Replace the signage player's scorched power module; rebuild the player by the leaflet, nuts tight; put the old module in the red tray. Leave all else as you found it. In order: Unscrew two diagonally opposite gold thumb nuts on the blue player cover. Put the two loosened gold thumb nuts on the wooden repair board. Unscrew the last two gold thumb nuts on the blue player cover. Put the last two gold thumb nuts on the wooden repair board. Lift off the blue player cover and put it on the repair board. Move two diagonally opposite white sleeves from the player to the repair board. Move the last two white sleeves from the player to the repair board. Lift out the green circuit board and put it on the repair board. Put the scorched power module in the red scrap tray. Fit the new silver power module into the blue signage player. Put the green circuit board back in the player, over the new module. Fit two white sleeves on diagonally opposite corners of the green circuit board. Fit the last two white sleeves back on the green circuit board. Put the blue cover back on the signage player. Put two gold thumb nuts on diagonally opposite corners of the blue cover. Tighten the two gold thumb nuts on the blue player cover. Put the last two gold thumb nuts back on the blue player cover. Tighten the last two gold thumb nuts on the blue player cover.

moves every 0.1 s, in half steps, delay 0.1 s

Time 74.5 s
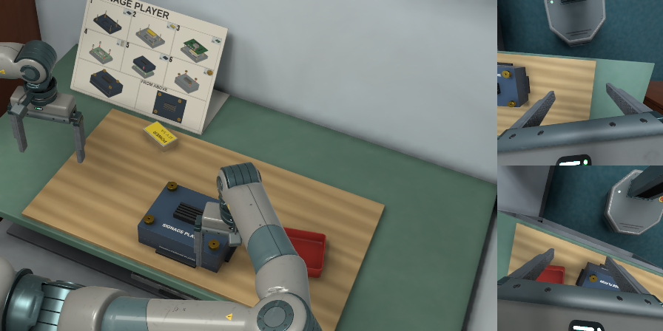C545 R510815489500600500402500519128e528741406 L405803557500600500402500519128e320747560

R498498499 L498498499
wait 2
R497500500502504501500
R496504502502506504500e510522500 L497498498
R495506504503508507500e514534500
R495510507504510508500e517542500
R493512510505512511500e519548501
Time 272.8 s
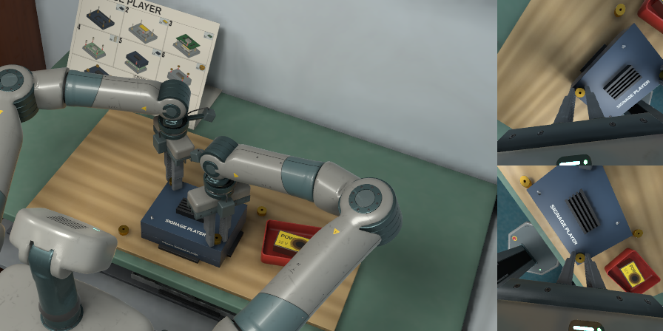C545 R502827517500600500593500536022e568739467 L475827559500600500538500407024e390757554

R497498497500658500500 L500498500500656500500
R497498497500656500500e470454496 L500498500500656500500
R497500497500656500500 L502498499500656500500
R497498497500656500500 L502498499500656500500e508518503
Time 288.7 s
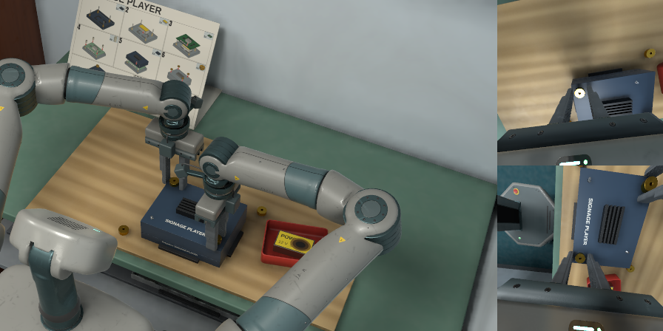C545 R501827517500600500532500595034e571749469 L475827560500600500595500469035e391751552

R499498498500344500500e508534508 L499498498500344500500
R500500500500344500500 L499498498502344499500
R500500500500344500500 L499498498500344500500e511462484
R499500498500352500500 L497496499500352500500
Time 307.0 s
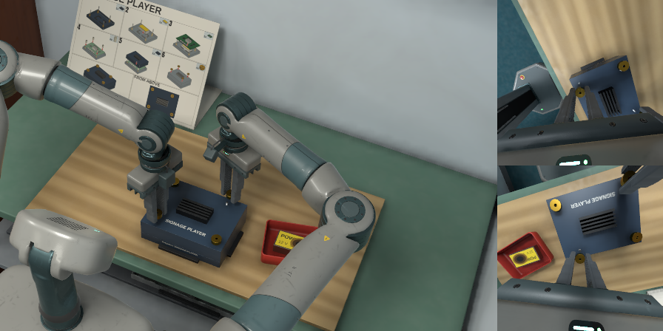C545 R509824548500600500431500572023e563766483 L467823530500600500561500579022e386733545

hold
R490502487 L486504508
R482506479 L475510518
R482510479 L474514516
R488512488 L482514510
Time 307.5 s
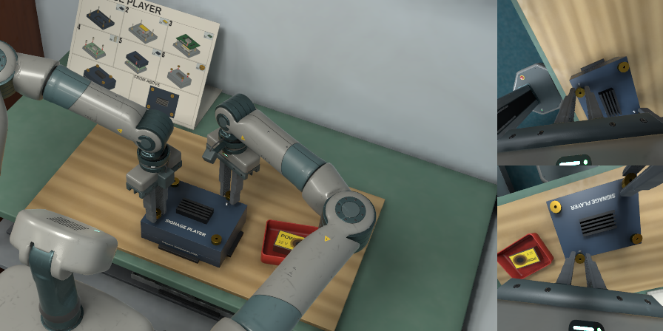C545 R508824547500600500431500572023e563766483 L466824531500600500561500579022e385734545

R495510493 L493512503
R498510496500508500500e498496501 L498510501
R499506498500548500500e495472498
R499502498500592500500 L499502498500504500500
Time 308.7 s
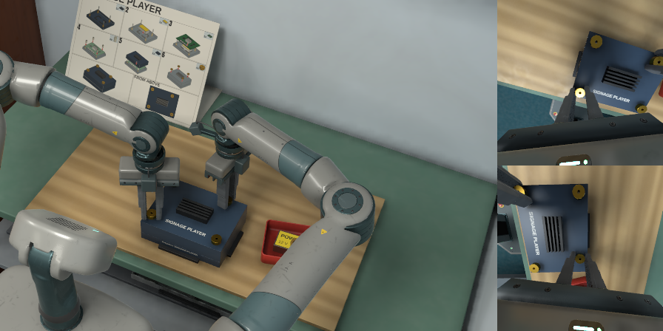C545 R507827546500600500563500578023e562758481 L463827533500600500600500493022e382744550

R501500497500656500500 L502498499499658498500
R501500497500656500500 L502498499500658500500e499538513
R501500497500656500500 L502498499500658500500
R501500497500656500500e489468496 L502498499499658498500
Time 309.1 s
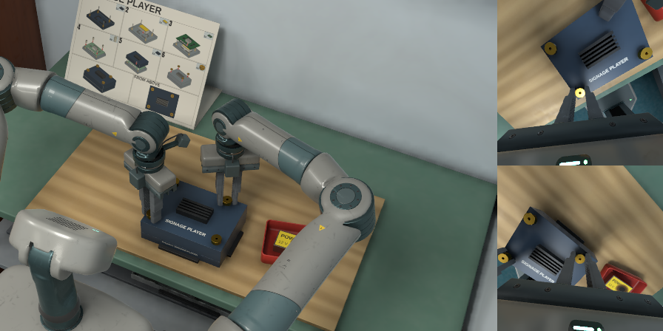C545 R507827546500600500600500504023e561754481 L463827533500600500560500420022e382750552

R500500496500656500500 L504498498499658498500
R498500496500658500500 L503498497499658498500e502534510
R498500496500658500500 L503498497499656498500
R498500496500656500500 L503498497499656498500
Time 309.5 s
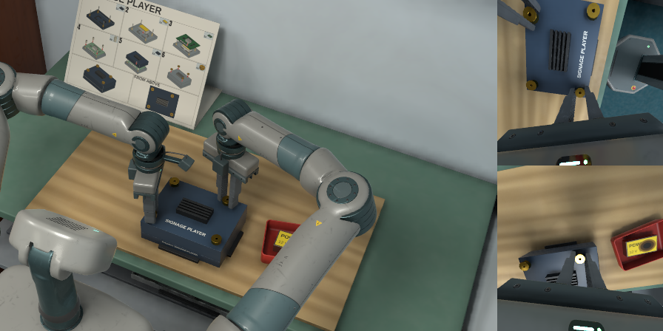C545 R508827546500600500569500427023e560749480 L463827533500600500479500402022e382755554

R498500496500656500500 L503498497499658498500e503534507
R498500496500656500500 L501498497500658500500
R498500496500648500500 L501498497500658500500
R497500497500610500500 L501498497500658500500e505530507
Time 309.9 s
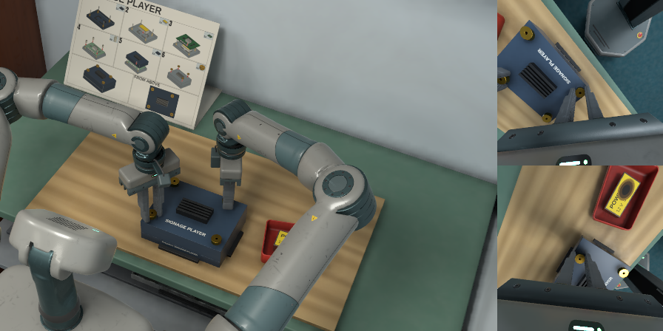C545 R508827546500600500490500400023e558743479 L463827533500600500413500452022e382760555

L501498497500652500500
L501498497500614500500
L501498497500568500500
hold
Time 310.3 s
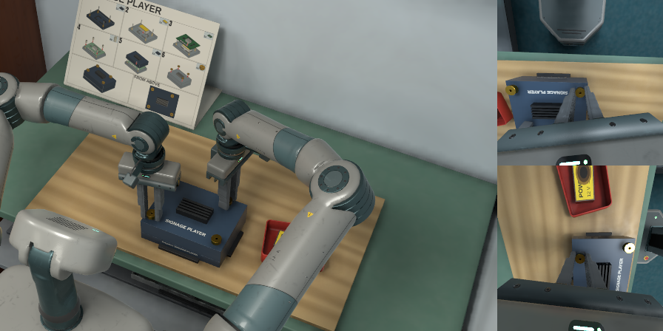C545 R508827546500600500446500416023e556740478 L463827533500600500404500529022e382764556

hold
hold
hold
R499498498500500500500
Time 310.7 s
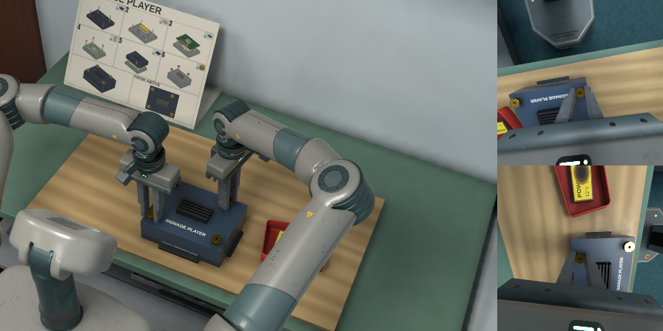C545 R508827546500600500445500417023e556740478 L463827533500600500409500542022e382765556

hold
hold
hold
R499498498500500500500
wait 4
R499498498500500500510 L501498497500452500512
R499498498500494500500 L501498497500404500500
R499498498500456500500 L501498497500366500500e497480497
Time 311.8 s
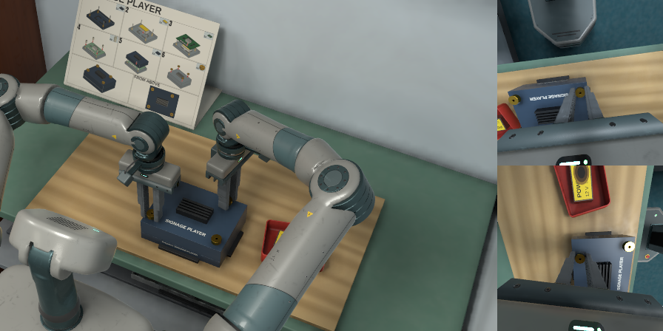C545 R508827546500600500445500417034e556740478 L464827533500600500405500531034e382764556

R499500498500410500500 L499500498500352500500
R499500498500372500500 L499500498500346500500
R499500498500354500500 L499498498499344498500e493474494
R499498498500348500500 L499498498499344498500
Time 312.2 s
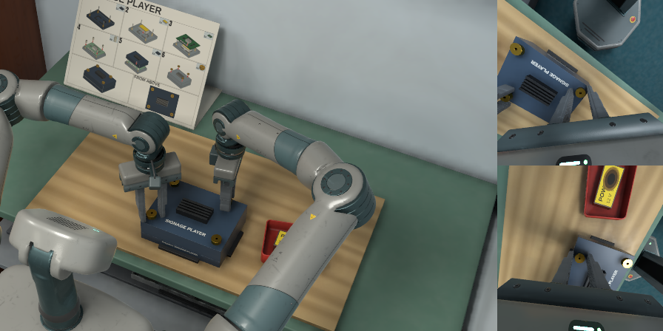C545 R507827546500600500489500401033e558743479 L464827533500600500411500454034e382761555

R499498498502346499500 L499496498500344500500
R499498498502344499500 L499498498500344500500e499474494
R499500498500344500500 L499498498500344500500
R500498500500344500500e508532508 L499498498500344500500e500468491
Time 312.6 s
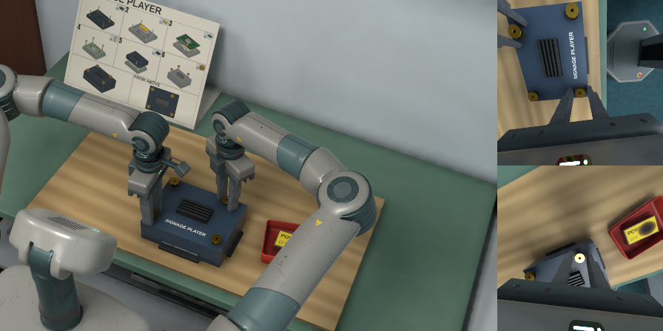C545 R507827546500600500567500426033e560749480 L464827533500600500476500403034e382756554

R499498498500344500500 L499498498500344500500
R499498498500344500500 L501498497500344500500
R499498498500344500500 L499498498500344500500e501466488
R499498498500344500500 L501498497500344500500
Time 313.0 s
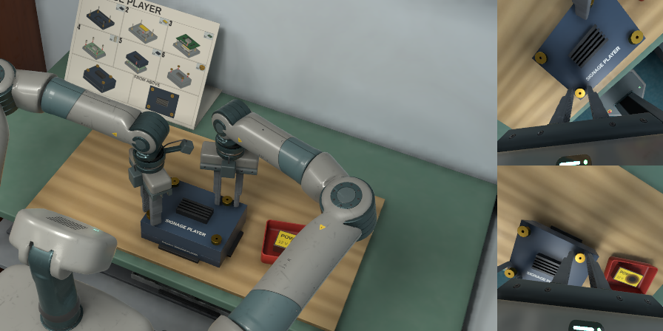C545 R507827546500600500600500501033e562753480 L464827533500600500557500418034e382751553

R499498498500344500500e502524505 L499498498500344500500
R499498498500344500500 L499498498500342500500
R499498498500344500500 L499498498500342500500
R499498498500344500500 L499498498500344500500e506462484
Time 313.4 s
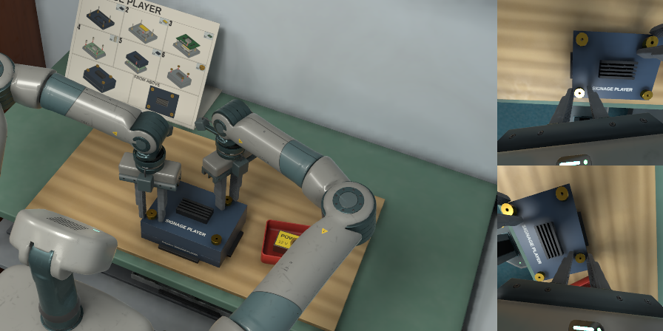C545 R507827546500600500565500576033e563757481 L464827533500600500599500490034e382745551

R499500498500344500500 L499498498500344500500
R499498498500344500500 L499496498500352500500
R501498497500342500500e499520507 L499496498500390500500
R499498498502348499500
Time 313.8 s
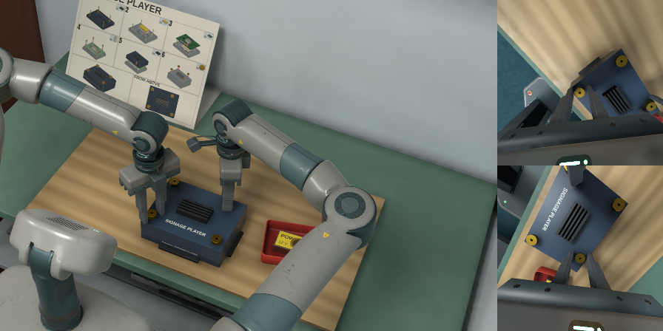C545 R507827546500600500485500599033e563761482 L464827533500600500575500567034e382739548

R499498498501386497500
R499498498499432498500
hold
R499498498500490500500
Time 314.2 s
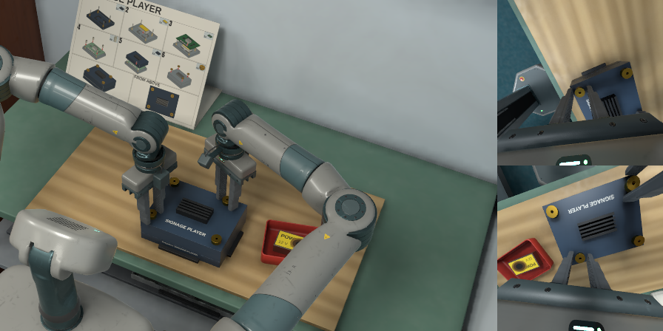C545 R507827546500600500433500574033e563763482 L464827533500600500561500579034e383737547

hold
hold
R499498498500502500479 L499498498500500500479
R499498498500510500500 L499498498500502500500
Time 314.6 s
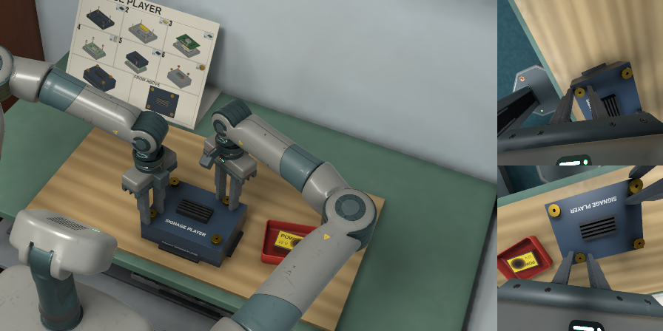C545 R507827546500600500431500572031e563764482 L464827533500600500561500579034e383737547

R499498498500548500500
R499498498500592500500 L500500500500504500500
R499498498500628500500 L500500500500540500500
R499498498500646500500e497480497 L500500500500588500500
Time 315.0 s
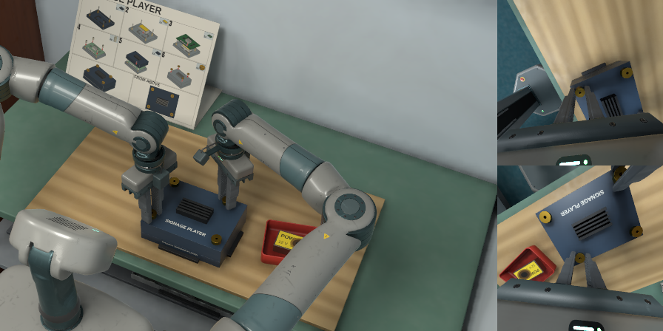C545 R507827546500600500455500589024e563763482 L464827533500600500563500578024e383737547

R499498498501652502500 L500500500500626500500
R499498498501656502500 L500500500502646499500e498540516
R499498498500656500500 L500500500502654499500
R499498498500656500500 L500500500502656499500
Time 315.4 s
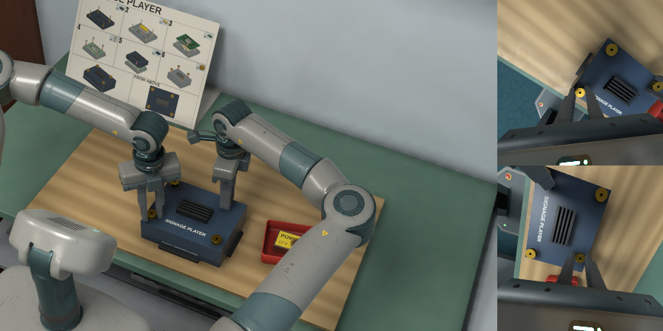C545 R507827546500600500535500594024e563760481 L463827533500600500597500524024e382742549

R499498498500656500500 L500500500502656499500
R498498496500656500500 L500500500502656499500e502540514
R498498496500656500500 L502500499500658500500
R498498496500656500500e492472497 L502500499500658500500
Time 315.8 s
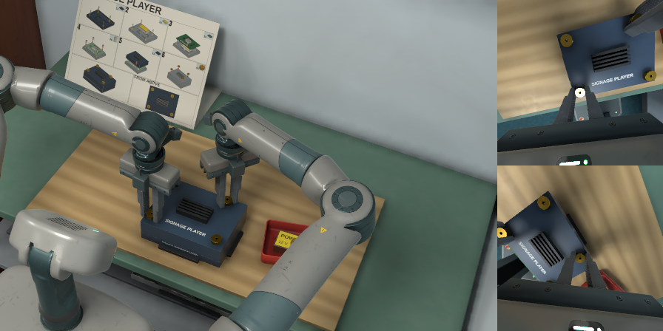C545 R507827546500600500593500536024e562757481 L463827533500600500582500443024e382748552

R498498496500656500500 L502500499500658500500
R498498496500658500500 L502500499499658498500e500536511
R498498496500658500500 L502500499499658498500
R498498496500656500500 L502500499499658498500
